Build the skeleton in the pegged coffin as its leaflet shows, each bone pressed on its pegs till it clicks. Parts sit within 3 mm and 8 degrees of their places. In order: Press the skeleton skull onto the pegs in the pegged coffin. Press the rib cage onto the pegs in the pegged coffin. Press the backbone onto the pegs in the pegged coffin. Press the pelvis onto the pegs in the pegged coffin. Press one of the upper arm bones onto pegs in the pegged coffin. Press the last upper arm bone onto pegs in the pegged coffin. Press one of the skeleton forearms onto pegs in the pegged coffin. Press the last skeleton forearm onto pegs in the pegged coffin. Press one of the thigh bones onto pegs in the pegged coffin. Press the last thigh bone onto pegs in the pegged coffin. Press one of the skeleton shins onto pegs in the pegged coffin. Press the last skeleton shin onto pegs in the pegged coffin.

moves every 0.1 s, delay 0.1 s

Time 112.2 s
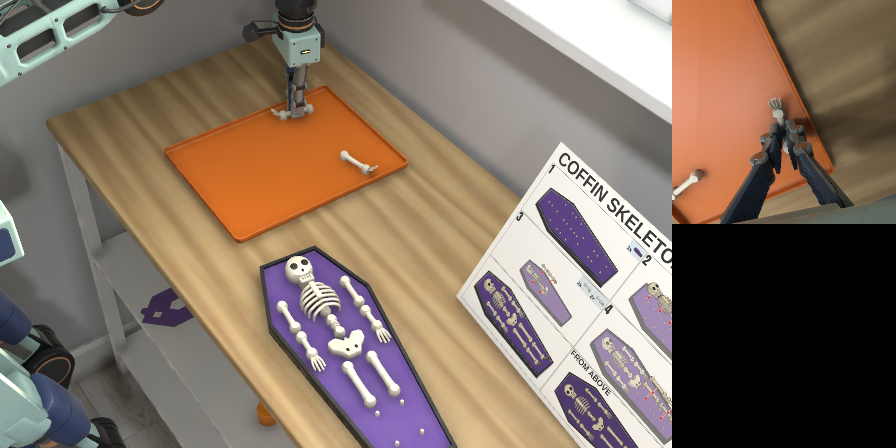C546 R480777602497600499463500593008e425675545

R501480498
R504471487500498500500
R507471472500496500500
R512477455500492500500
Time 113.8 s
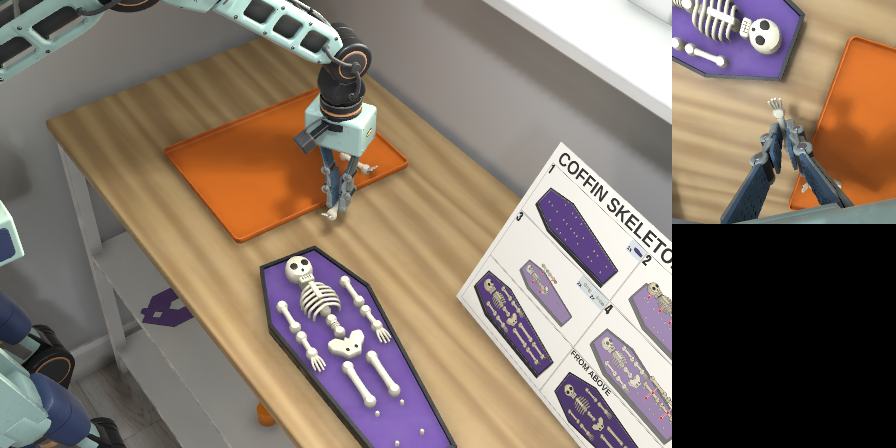C546 R501763521499600499408500540008e437642494

R517500435500480500500
R517500437500480500500
R518500435499480500500
R518500434500481499500
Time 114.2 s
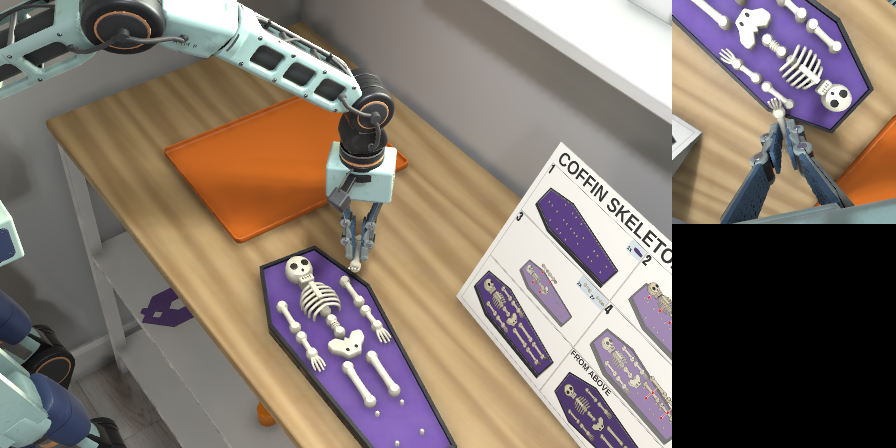C546 R509763493499600498401500511008e439645476

R517501436500481499500
R517500435499480499500
R517500435499480500500
R517500436499482500500
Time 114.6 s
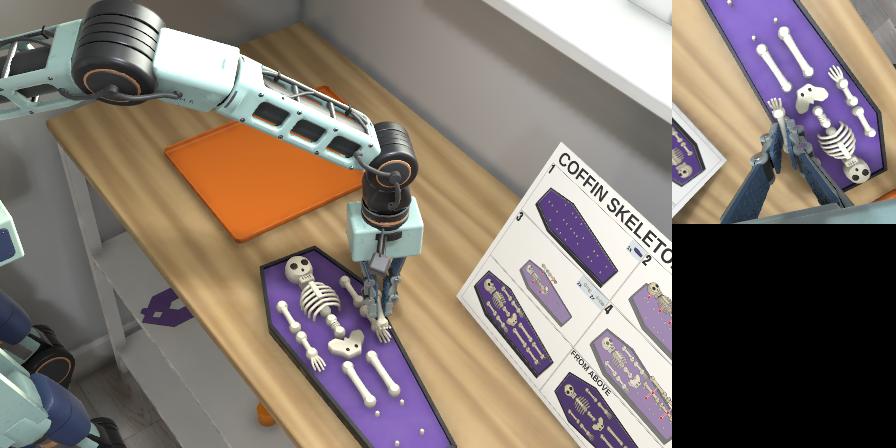C546 R516763464500600498402500482008e439652461

R517502437499483499500
R516505442499486499500
R513509451499491499500
R508515469499495500500
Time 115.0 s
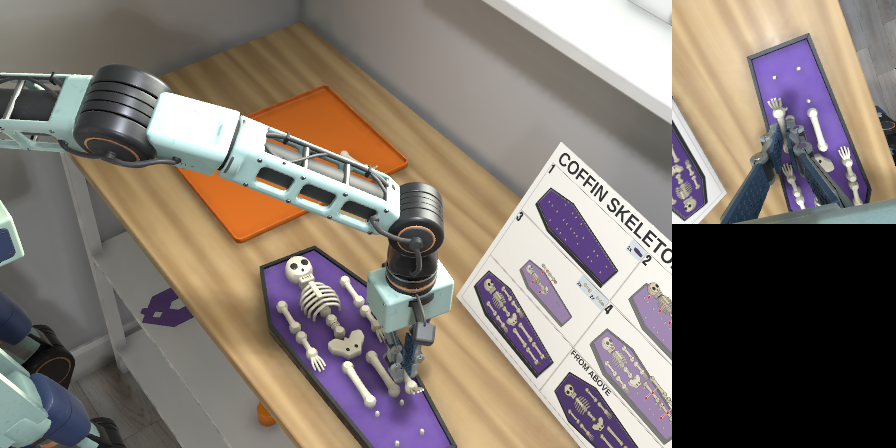C546 R523764437501600498409500458008e441666450

R505518485
R502513496
hold
R500500500
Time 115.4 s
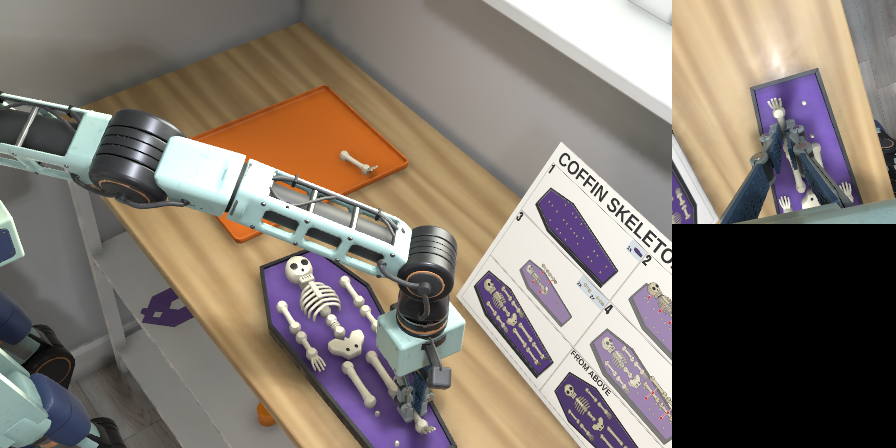C546 R526770429501600498411499454008e443677449

hold
R500500500500499500500
R501501501
R501502501
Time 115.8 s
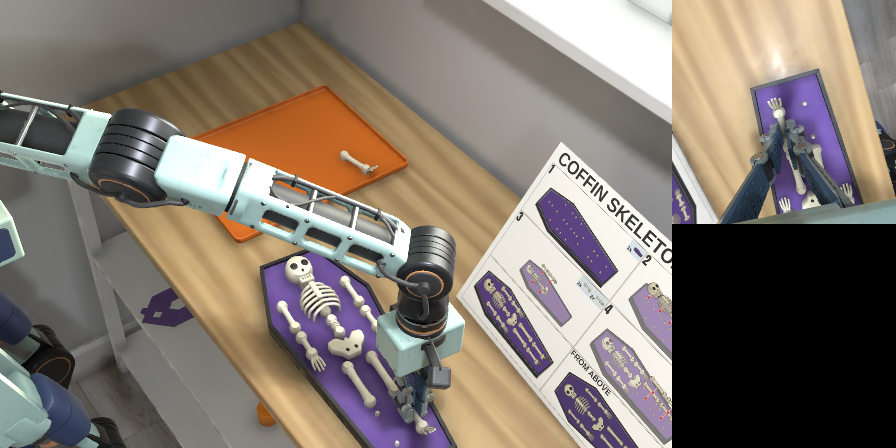C546 R526770428501600497412500453008e442677449

R501504501
R500506500500499500500
R500507500
R500506500
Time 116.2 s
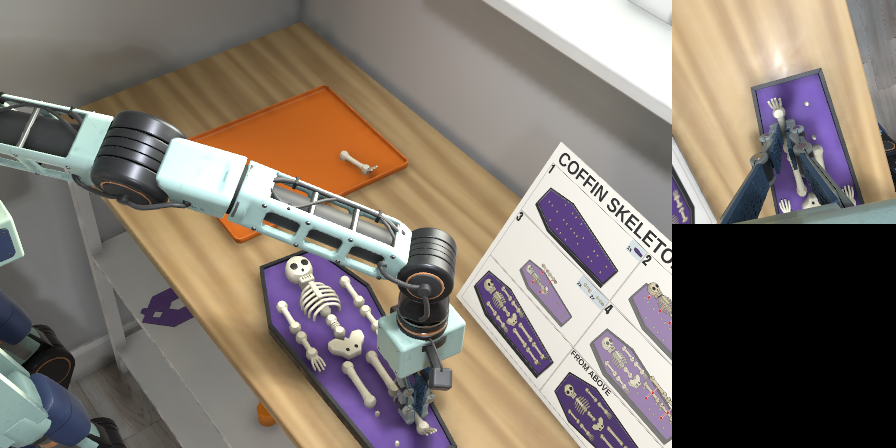C546 R526772429501600497412500452008e443679449

R500507500
R499510500
R499513500
R499516500
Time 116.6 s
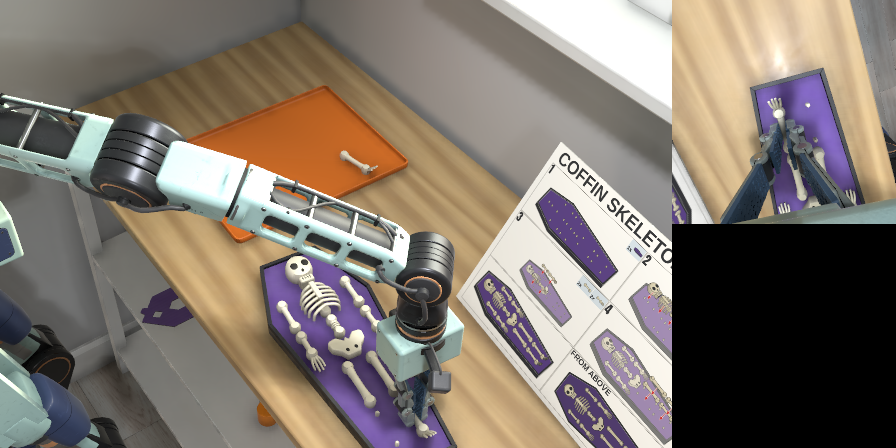C546 R526773429502600497412500452008e443680449

hold
R499515500
R499515500
R499515500501500501500
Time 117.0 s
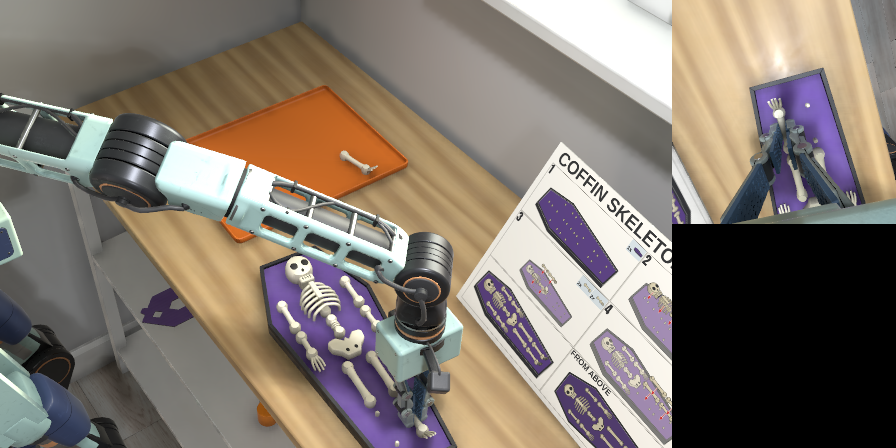C546 R526774429502600497412500452008e443680449

R499514500
R500508500
R500501500501500501510
R500500500501500501508
hold
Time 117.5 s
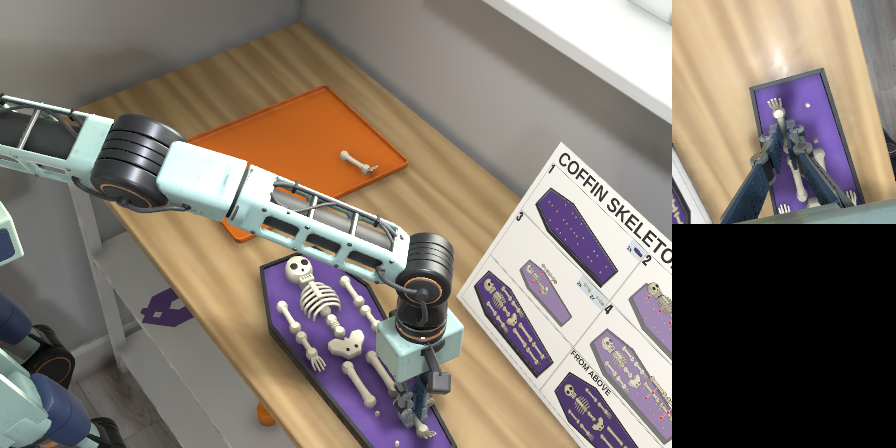C546 R526774429501600497412500452009e443679449

hold
hold
R500499500
R500497500
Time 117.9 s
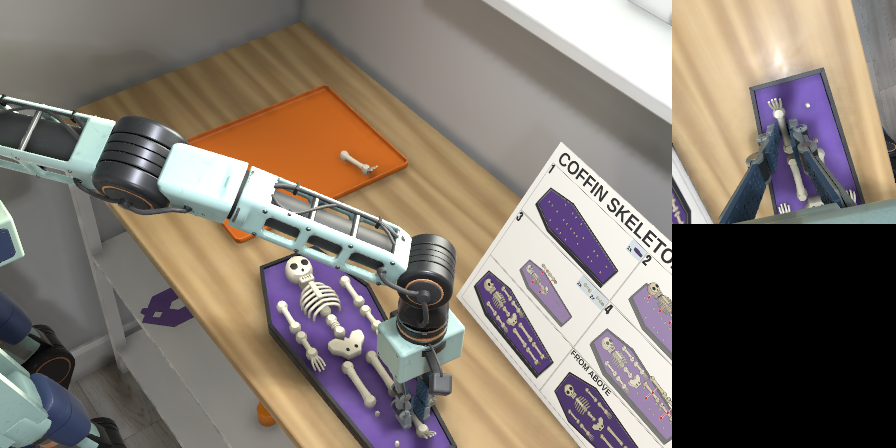C546 R526774429501600498412500452016e443680449

R500490500
R500482503500500500505
R498478517
R495480535500499500500
